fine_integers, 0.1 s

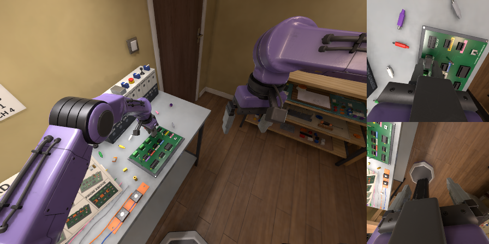R 382 -186 1240, 0 0 -100, 0 -100 0, 94. L 636 147 916, 12 -8 -99, -56 -83 0, 24. Base. Camera 130 -4 1545, 67 -3 -74, -5 -100 0
38232,-18590,124042,-31405,-19,-4,9400,63583,14702,91590,29595,-8998,2078,2387,0,0,0

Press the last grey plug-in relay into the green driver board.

38156,-18598,124072,-31400,-9,-14,9400,62945,15404,95177,29994,-7986,1807,2388,6,-1,-1
